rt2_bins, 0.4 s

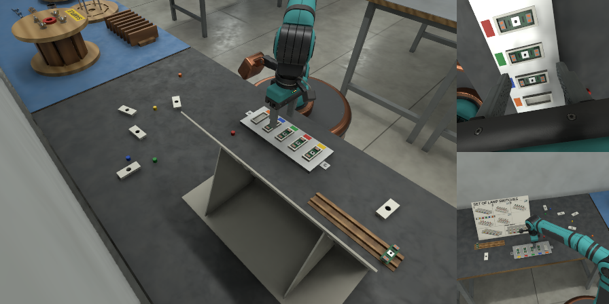R 519 422 79, 0 0 -100, 99 14 0, 62. Base. Camera 987 882 636, -35 -57 -74, -84 54 -1

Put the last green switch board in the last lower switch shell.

0 134 200 129 129 128 126 111 128 128 128
